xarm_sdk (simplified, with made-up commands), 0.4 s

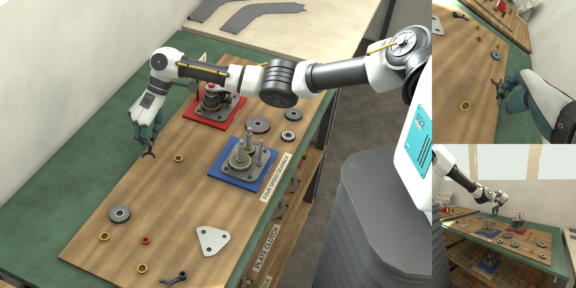R 556 -454 96, 1 0 -100, 71 71 1, 11, tips 15 34 124, 24 60 125, 6 60 125, -10 43 56, -22 42 51. Camera 522 569 1074, -10 -70 -70, -99 14 1
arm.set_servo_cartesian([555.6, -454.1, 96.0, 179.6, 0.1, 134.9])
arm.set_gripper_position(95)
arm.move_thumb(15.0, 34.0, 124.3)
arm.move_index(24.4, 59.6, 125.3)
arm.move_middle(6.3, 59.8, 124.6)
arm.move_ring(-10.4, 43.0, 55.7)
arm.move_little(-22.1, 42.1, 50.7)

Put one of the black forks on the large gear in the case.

arm.set_servo_cartesian([555.7, -454.5, 133.8, 179.6, 0.1, 134.9])
arm.set_gripper_position(0)
arm.move_thumb(16.2, 45.8, 121.0)
arm.move_index(22.3, 53.0, 123.5)
arm.move_middle(6.1, 54.1, 122.0)
arm.move_ring(-10.6, 43.3, 55.6)
arm.move_little(-21.4, 41.3, 51.3)
